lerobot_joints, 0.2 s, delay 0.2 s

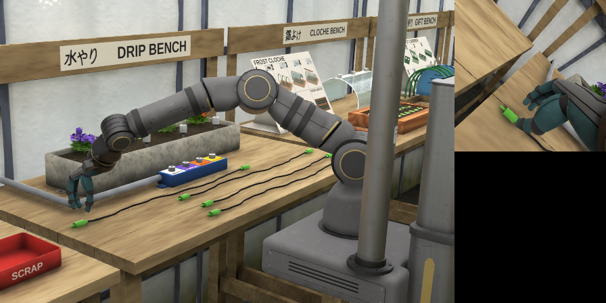R joints -22 54 26 64 -58 46 69, 584 326 50, -1 3 -100, 100 -2 -1, 24, tips 12 21 105, 20 58 105, 5 57 105. Torso joints 497. Base. Camera -544 1264 580, 58 -77 -26, -79 -61 3
{"j1.pos": -21.5, "j2.pos": 53.6, "j3.pos": 26.3, "j4.pos": 63.7, "j5.pos": -58.4, "j6.pos": 46.0, "j7.pos": 69.0, "grip.pos": 29, "thumb_x.pos": 12.1, "thumb_y.pos": 21.2, "thumb_z.pos": 104.6, "index_x.pos": 20.2, "index_y.pos": 57.6, "index_z.pos": 105.2, "middle_x.pos": 5.2, "middle_y.pos": 57.4, "middle_z.pos": 105.5, "t1.pos": 497.3, "forward.pos": 0.0, "left.pos": 0.0, "turn_left.pos": 0.0}

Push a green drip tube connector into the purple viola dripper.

{"j1.pos": -22.8, "j2.pos": 56.9, "j3.pos": 23.3, "j4.pos": 64.6, "j5.pos": -60.7, "j6.pos": 41.8, "j7.pos": 72.9, "grip.pos": 29, "thumb_x.pos": 12.2, "thumb_y.pos": 21.1, "thumb_z.pos": 104.6, "index_x.pos": 20.3, "index_y.pos": 57.2, "index_z.pos": 105.3, "middle_x.pos": 5.2, "middle_y.pos": 57.5, "middle_z.pos": 105.5, "t1.pos": 497.3, "forward.pos": -0.1, "left.pos": -0.1, "turn_left.pos": 0.0}
